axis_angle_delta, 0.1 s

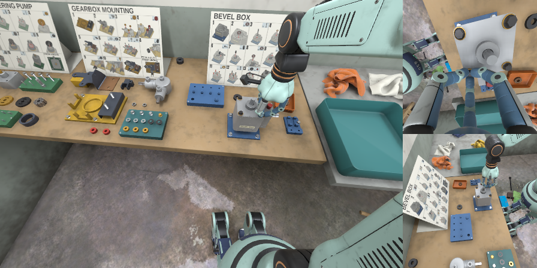R 396 -2 141, 0 -1 -100, 67 -74 0, 5, tips 0 -10 146, 9 5 146, -9 6 146. Camera 48 210 560, 53 0 -85, 0 -100 0

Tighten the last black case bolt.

position: -0.1 0.1 0.0; rotation: 0.01 0.00 -1.00 26.8; gripper: 0.0; thumb: 0.0 1.2 -0.7; index: -1.5 -0.8 -1.0; middle: 1.5 -1.0 -1.1
